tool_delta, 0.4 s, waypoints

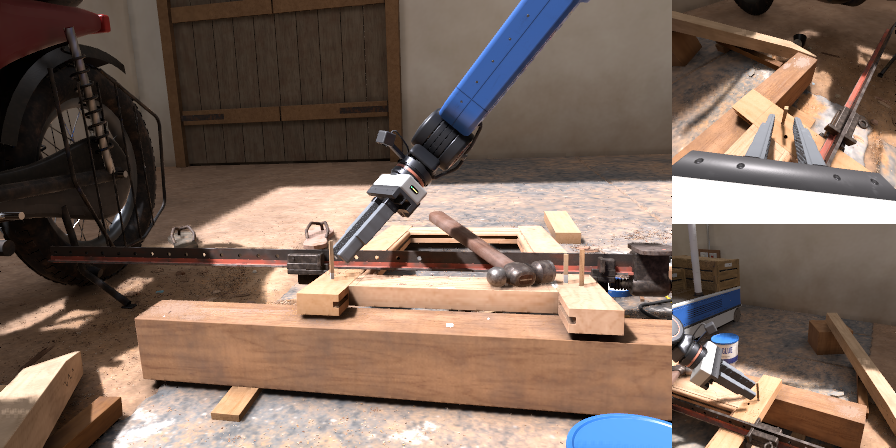R -3 270 946, -70 65 -29, -29 11 95, 34. Camera 462, -1 23 97, 100 6 0

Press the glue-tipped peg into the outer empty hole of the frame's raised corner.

R519499430500500500536
